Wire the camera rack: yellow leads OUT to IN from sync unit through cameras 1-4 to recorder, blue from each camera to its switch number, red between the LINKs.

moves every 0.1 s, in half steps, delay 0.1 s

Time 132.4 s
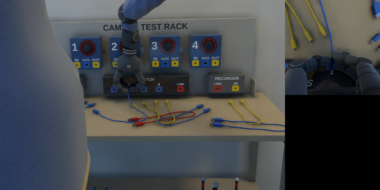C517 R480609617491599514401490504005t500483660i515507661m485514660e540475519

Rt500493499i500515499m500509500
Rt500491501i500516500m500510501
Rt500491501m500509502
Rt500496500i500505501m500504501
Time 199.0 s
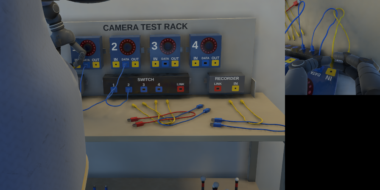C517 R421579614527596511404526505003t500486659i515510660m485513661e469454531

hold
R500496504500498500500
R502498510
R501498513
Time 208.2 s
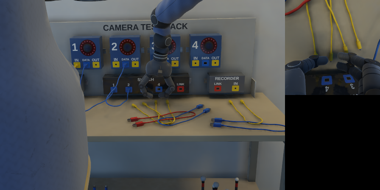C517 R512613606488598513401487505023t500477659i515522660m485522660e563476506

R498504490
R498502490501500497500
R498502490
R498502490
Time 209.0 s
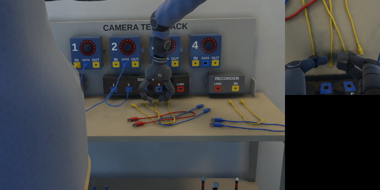C517 R511616602489599513401489504023t500477659i515522660m485522660e564477505

R497504493
R499504496
R499506498
R499506496
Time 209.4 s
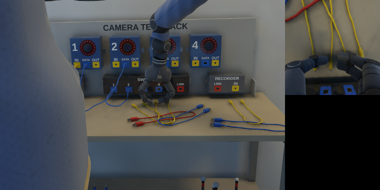C517 R511618601490599512401489503023t500477659i515522660m485522660e564477505

R499506496
R497506499
R497506499
R499506498
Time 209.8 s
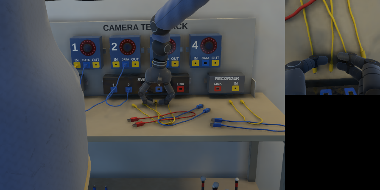C517 R511620601490599512401489503023t500477659i515522660m485522660e563479505

R499506496
R499496498
hold
R497496499
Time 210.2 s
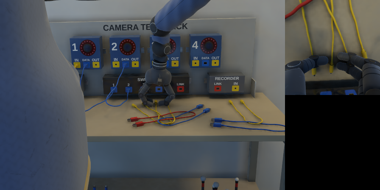C517 R511621601490599512401490503023t500477658i515522660m485522660e563479505

hold
hold
hold
hold
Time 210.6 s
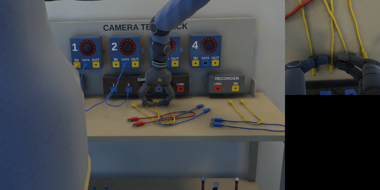C517 R511621601490599512401489503023t500477659i515522660m485522660e563479505

R498496501
R498496507
R499496513
R498496516
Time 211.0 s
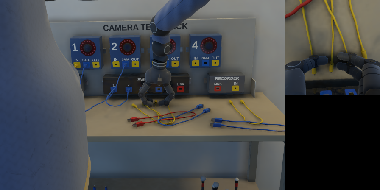C517 R511620602490599512401489503023t500477659i515522660m485522660e563479506

R498496516
R498498511
Rt500499501
hold
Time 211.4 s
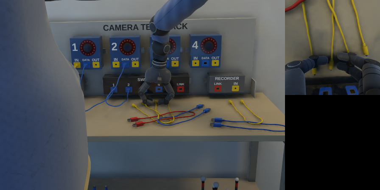C517 R511620605490599512401489503023t500477659i515522660m485522660e560480507

hold
hold
hold
hold
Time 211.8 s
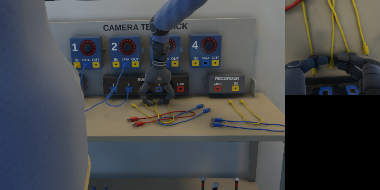C517 R511620605490599512401489503024t500476659i515522660m485522660e560480507

R499496503t500504500i500496500m500495500
R498496507t500505500i500495500
R498496505i500495500m500495500
Rt500504500i500495500m500495500
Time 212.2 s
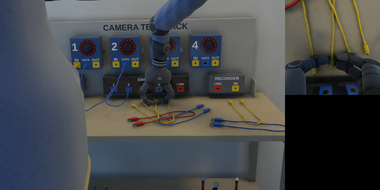C517 R511620606490599512401489504018t500479659i515520660m485519660e560480508

Rt500503500i500495500m500495500
Rt500504500i500495500m500495500
Rt500504500i500495500m500495500
Rt500504500i500495500m500495500
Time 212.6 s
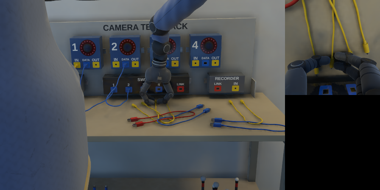C517 R511620607490599512401489504008t500483659i515514660m485513660e560480508

Rt500499499i500495499m500499499
Ri500495500m500500499
Rt500505497i500497498m500495497
Rt500505498m500496499
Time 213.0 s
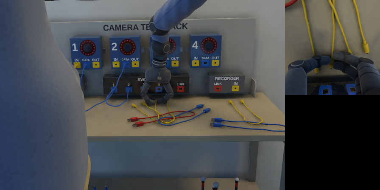C517 R511620607490599512401489503005t500483659i515509660m485512660e560480508

R499496498
Rt500505498m500496498
Rm500495498
Rt500506497i500497498m500494497
